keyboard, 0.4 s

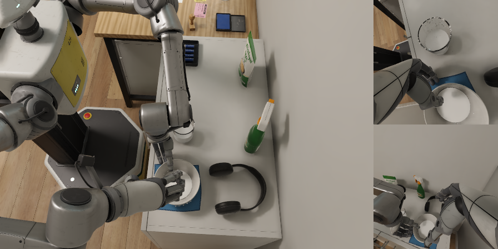R -74 672 207, 3 85 53, 100 -1 -5, 104, tips 9 -10 133, 25 113 134, 7 113 135, -12 113 132. L -48 921 332, 21 73 -65, 21 -69 -70, 39, tips 14 -23 134, 24 -78 136, 7 -78 135, -11 -79 131. Camera 976, 1 89 46, 100 -1 0

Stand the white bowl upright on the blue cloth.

L> a13 r57 w12 x1
